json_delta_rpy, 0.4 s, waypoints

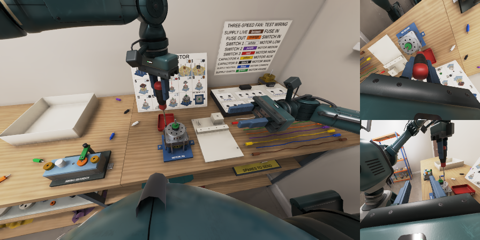R 326 -215 240, 0 100 0, 100 0 0, 48. L 450 -9 257, -1 -1 -100, 69 72 -1, 29. Base. Head -10 45. Camera 109 -13 473, 70 -12 -71, -17 -99 0

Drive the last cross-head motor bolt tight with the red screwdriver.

{"right": {"position": {"x": 0.1, "y": -0.1, "z": -0.4}}, "left": {"position": {"x": -0.3, "y": -2.7, "z": -0.4}, "rotation": {"roll": 0.5, "pitch": 0.4, "yaw": 52.6}, "grip": 0.00}, "base": {"forward": -0.2, "left": -0.1, "turn_left": 0.0}, "head": {"pan": 0.1, "tilt": 0.0}}
